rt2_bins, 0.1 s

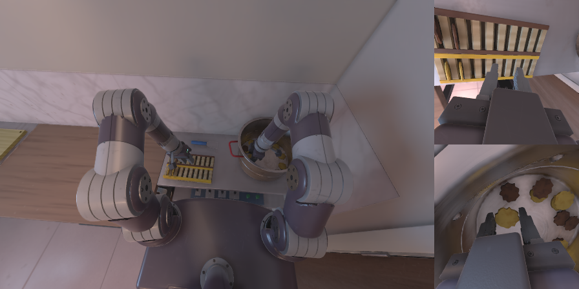R 431 -144 878, 7 17 -98, 99 -11 5, 45. L 359 182 916, 4 -28 -96, -9 -96 28, 32. Base. Camera 13 7 1612, 55 5 -84, 9 -100 0

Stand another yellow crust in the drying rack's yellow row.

0 129 130 141 139 124 128 144 134 108 137 118 127 126 169 128 128 128
